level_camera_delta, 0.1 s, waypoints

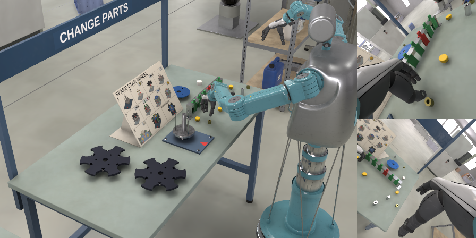R 532 1002 2371, 0 100 0, -86 0 51, 96, tips 15 -12 123, 21 106 124, 4 106 125. L 173 1298 2101, -1 100 0, 49 1 -87, 30, tips 15 -25 124, 21 -69 125, 4 -70 125. Base. Camera 1348, 1 54 84, 100 -1 0

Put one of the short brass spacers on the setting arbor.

R500500500500500500500 L503498493500499500499t500499499i500500500m500501500 B500500500
